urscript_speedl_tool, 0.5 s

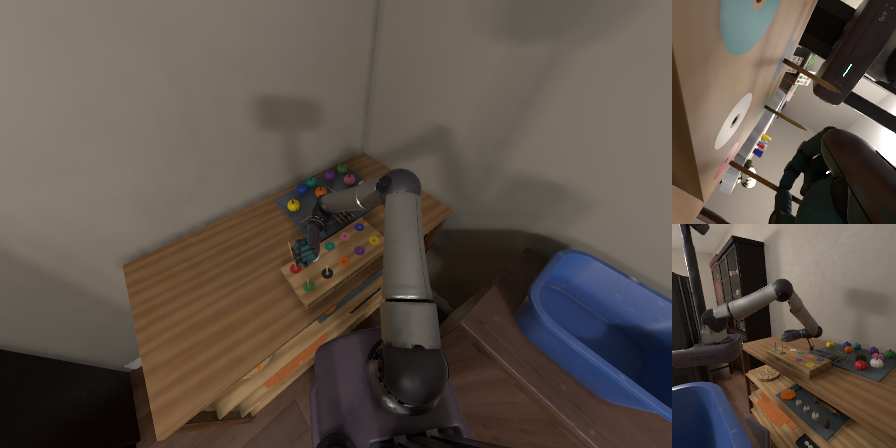R -147 649 382, -84 22 -49, 51 4 -86, 0, tips 18 38 106, 19 53 108, 7 45 64, -10 42 58, -21 41 52. Base. Head -8 50. Camera 759, 0 77 64, 100 0 0

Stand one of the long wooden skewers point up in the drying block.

speedl(in_tool([0.009, 0.000, 0.003, 0.00, 0.00, 0.00]), a=5)
rq_move(255)
set_thumb([0.000, 0.000, 0.000])
set_index([0.000, 0.000, 0.000])
set_middle([0.000, 0.000, 0.000])
set_ring([0.000, 0.000, 0.000])
set_little([0.000, 0.000, 0.000])
set_base([0.000, 0.000, 0.000])
set_head([0.00, 0.00])
